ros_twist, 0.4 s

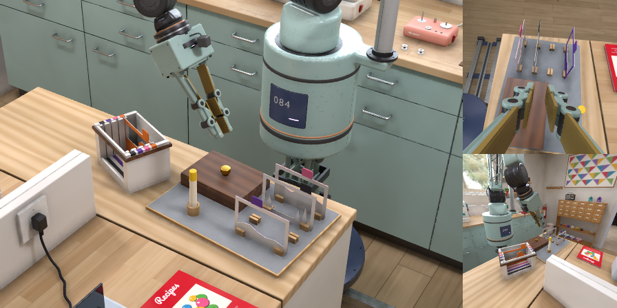R 570 41 212, 5 56 -83, 100 -8 0, 22. Base. Camera 1880 894 1210, -70 -43 -57, -54 84 2

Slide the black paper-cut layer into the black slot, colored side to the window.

twist: {linear: {x: 0.000, y: 0.000, z: 0.000}, angular: {x: 0.00, y: 0.00, z: 0.00}}
gripper: {position: 0.022}
cmd_vel: {linear: {x: 0.000, y: 0.284}, angular: {z: 0.004}}
